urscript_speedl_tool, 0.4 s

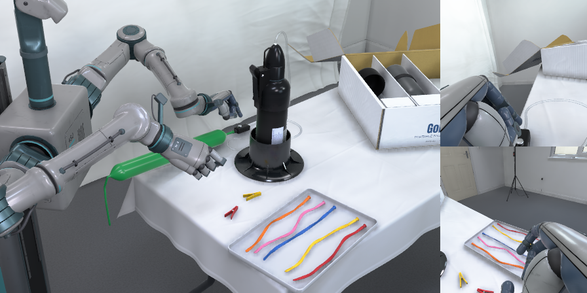R -28 802 1238, 29 79 54, 88 0 -48, 23, tips 17 19 106, 17 78 106, 6 37 87, -9 32 79, -18 32 70. L 63 940 1722, 63 77 14, -25 37 -89, 0, tips 21 -45 80, 18 -49 119, 6 -37 87, -8 -32 78, -20 -33 72. Camera 1007, 0 52 85, 100 -1 0

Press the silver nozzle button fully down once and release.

speedl(in_tool([0.000, 0.000, 0.000, 0.00, 0.00, 0.00]), a=5) # right
rq_move(190) # right
set_thumb([0.000, 0.000, 0.000]) # right
set_index([0.000, 0.000, 0.000]) # right
set_middle([0.000, 0.000, 0.000]) # right
set_ring([0.000, 0.000, 0.000]) # right
set_little([0.000, 0.000, 0.000]) # right
speedl(in_tool([0.002, -0.030, -0.044, 0.00, 0.00, 0.00]), a=5) # left
rq_move(255) # left
set_thumb([0.000, 0.000, 0.000]) # left
set_index([0.000, 0.000, 0.000]) # left
set_middle([0.000, 0.000, 0.000]) # left
set_ring([0.000, 0.000, 0.000]) # left
set_little([0.000, 0.000, 0.000]) # left
